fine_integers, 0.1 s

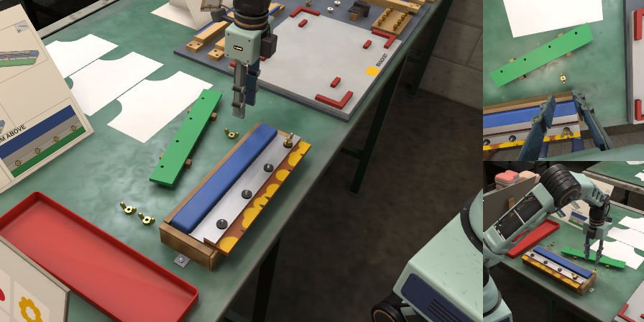R 567 41 940, 0 1 -100, 38 -92 -1, 40. Base. Camera 12 571 1520, 51 -49 -70, -65 -75 5
56661,4065,93975,-30743,-6138,34,4016,0,0,0

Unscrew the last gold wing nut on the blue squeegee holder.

53804,3480,94275,-31372,526,197,4018,-2,8,-1
